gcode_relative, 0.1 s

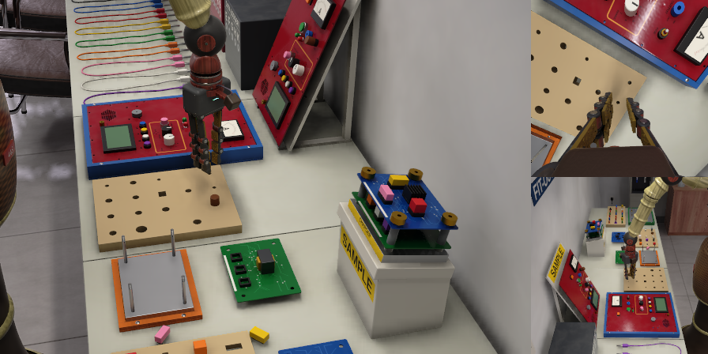R 589 104 905, 0 1 -100, 69 73 0, 27. Base. Camera 736 -1279 1744, -2 84 -54, 100 3 1

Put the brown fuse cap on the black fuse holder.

G91 G1 X4.6 Y-18.9 Z0.0 A-0.3 B-0.2 C3.0 S27.0
